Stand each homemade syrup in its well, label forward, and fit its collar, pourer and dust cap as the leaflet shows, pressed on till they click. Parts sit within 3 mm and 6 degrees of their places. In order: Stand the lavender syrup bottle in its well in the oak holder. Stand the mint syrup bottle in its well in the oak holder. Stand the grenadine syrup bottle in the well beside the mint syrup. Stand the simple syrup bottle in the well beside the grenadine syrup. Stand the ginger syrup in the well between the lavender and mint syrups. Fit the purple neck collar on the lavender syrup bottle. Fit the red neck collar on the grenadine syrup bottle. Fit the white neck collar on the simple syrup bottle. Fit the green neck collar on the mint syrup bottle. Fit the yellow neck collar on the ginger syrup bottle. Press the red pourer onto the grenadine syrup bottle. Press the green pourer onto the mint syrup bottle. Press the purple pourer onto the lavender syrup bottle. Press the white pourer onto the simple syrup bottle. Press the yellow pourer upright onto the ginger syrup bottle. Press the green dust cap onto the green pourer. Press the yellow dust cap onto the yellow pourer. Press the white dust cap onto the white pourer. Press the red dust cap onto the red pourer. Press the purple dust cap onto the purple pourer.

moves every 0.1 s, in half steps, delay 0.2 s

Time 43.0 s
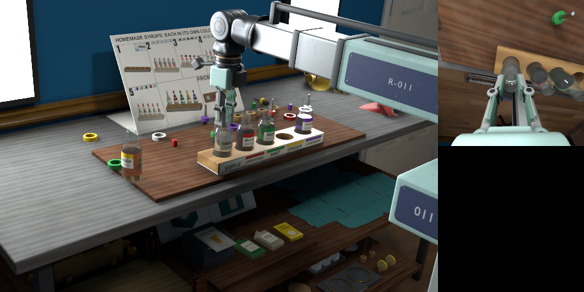C522 R508607556500600500559500581024e525551538

hold
R500504500500500500520
hold
hold
hold
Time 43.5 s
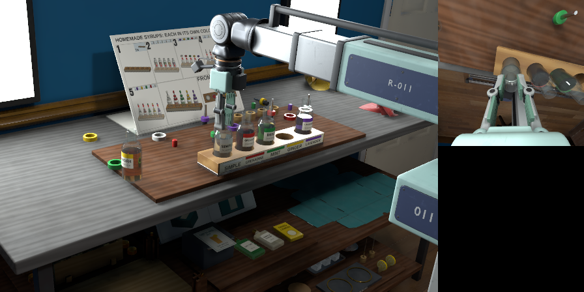C522 R508608556500600500559500581024e525552538

hold
hold
R500496500
R500484500500502500500
R499466498500504500500
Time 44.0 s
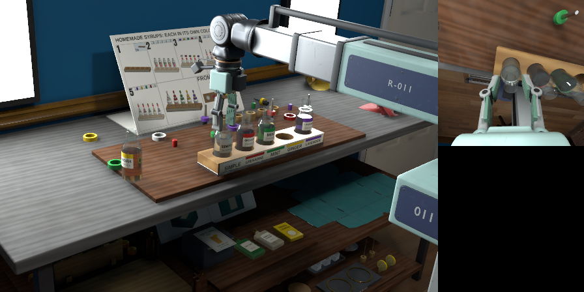C522 R508609556500600500559500581044e525553538

R487440494500514500500
R469420486500524500500
R433428472500534500500
R398450455500540500500
R370480443500544500500
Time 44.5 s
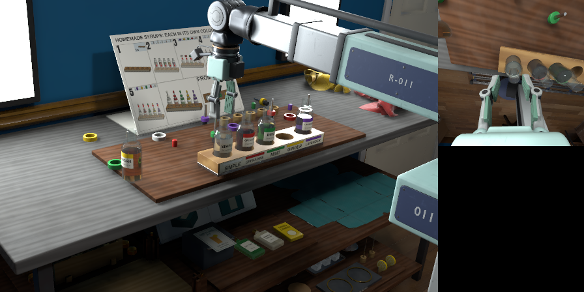C522 R505599555500600500565500576044e523546537

R355498436500546500500
R351506433498548501500
R350510431498548501500
R357512435498546501500
R367514440500542500500
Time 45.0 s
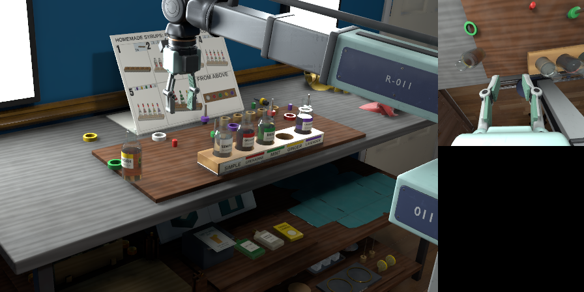C522 R478596543500600500586500552044e501541529

R397518453500534500500
R428522467500526500500
R460522482499516503500
R481520490499510503500
R491514496
